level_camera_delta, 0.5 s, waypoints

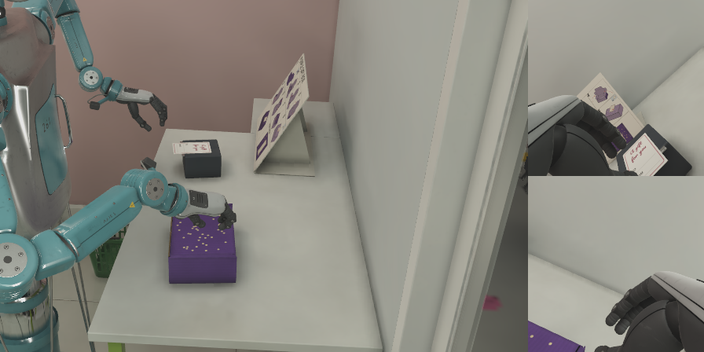R -76 731 1145, 8 86 51, 99 -13 7, 26, tips 15 27 124, 21 67 126, 4 68 126. L -287 772 1735, 44 90 4, -90 44 -6, 28, tips 15 -25 125, 21 -68 126, 4 -68 126. Base. Camera 933, 2 47 88, 100 -5 0

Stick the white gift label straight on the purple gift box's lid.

R500500500500500500499t500500500i500500500m500500500 L504513524500487492499t500500500i500500500m500500500 B500500500
